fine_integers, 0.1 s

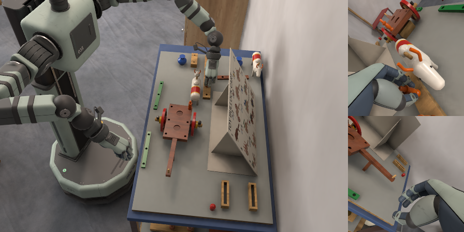R 469 -333 184, 8 0 -100, 99 8 8, 18, tips 13 24 105, 19 55 106, 5 54 106, -9 33 55. L 580 231 52, -1 1 -100, -31 95 1, 8, tips 13 -28 104, 20 -49 105, 5 -48 105, -8 -34 52. Base. Camera 859 -834 1171, -24 58 -78, 92 40 2
46897,-33331,18420,20834,22680,905,1775,1259,2417,10467,1937,5482,10564,489,5424,10574,-853,3349,5540,57997,23116,5209,4953,-30952,-133,769,1298,-2813,10425,2001,-4857,10527,525,-4828,10533,-829,-3382,5246,0,0,0

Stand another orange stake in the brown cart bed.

46901,-33317,18429,20832,22676,915,1817,1276,2424,10468,1935,5487,10562,406,5344,10575,-855,3349,5550,58015,22978,7161,4958,-30955,-132,0,1362,-3398,10277,1933,-4525,10422,514,-4600,10454,-830,-3430,5155,2,-7,2
